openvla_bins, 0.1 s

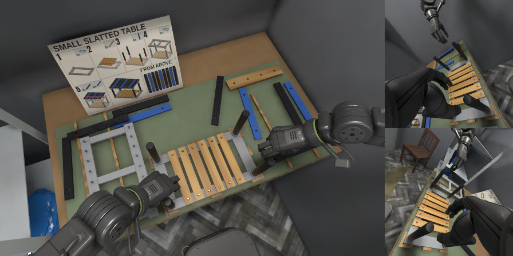R 226 67 610, -2 38 92, -100 0 -2, 42, tips 12 12 105, 20 67 105, 5 67 105, -9 34 55, -18 33 50. L -71 169 561, -2 37 93, -77 59 -25, 43, tips 12 -11 105, 20 -67 106, 5 -67 105, -8 -34 55, -18 -33 50. Base. Camera 847, 2 -38 -92

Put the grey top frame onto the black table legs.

128 127 129 128 128 128 135 128 128 128 128 128 128 128 128 128 128 128 128 128 128 128 128 127 129 128 128 128 137 128 128 128 128 128 128 128 128 128 128 128 128 128 128 128 144 128 128
